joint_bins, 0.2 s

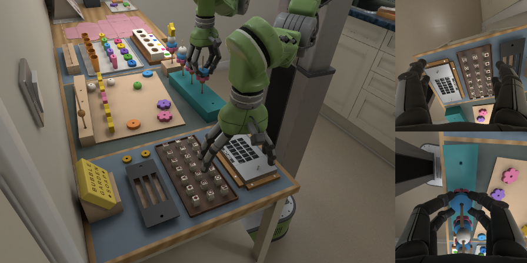R joints -46 -44 61 98 117 151 153, 263 -10 138, 0 0 -100, 99 17 0, 23, tips 19 -19 146, 18 20 146, -18 21 146, -18 -21 146. L joints 40 -33 76 67 124 142 -107, 347 424 148, 0 0 -100, 98 -18 0, 126, tips 18 74 147, 18 -74 147, -18 -74 147, -18 74 147. Torso joints 842. Base. Camera 581 799 576, -27 -72 -64, -94 34 2

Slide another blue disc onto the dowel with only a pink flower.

128 127 129 128 127 129 127 50 128 127 128 128 130 128 128 131 128 128 127 127 128 128 128 128 128 128 128 255 128 128 128 128 128 128 128 128 128 128 128 128 128 128 128 128
